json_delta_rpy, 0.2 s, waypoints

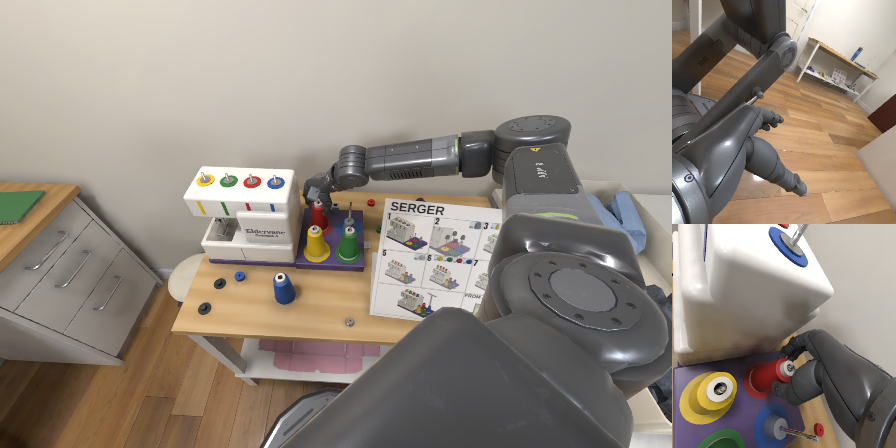R 505 -332 873, 1 0 -100, 99 13 1, 32, tips 14 24 124, 24 71 125, 6 71 125, -10 43 56, -22 42 51. L -82 334 539, -77 44 -47, 51 86 -3, 96, tips 15 12 123, 21 -106 124, 4 -106 125, -13 -107 122, -28 -104 102. Base. Head -37 49. Camera 60 -49 1419, 51 -40 -76, -61 -80 1

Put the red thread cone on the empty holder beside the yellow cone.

{"right": {"position": {"x": -0.6, "y": -0.2, "z": -2.1}, "grip": 0.18, "thumb": {"thumb_x": 2.4, "thumb_y": 28.6, "thumb_z": -9.1}, "index": {"index_x": -2.1, "index_y": -15.6, "index_z": -4.0}, "middle": {"middle_x": 0.0, "middle_y": -14.1, "middle_z": -4.4}, "ring": {"ring_x": -0.3, "ring_y": -0.6, "ring_z": 0.1}, "little": {"little_x": 0.4, "little_y": 0.0, "little_z": 0.1}}, "left": {"position": {"x": 0.0, "y": -0.1, "z": -0.1}}, "base": {"forward": 0.3, "left": 0.0, "turn_left": 0.0}}
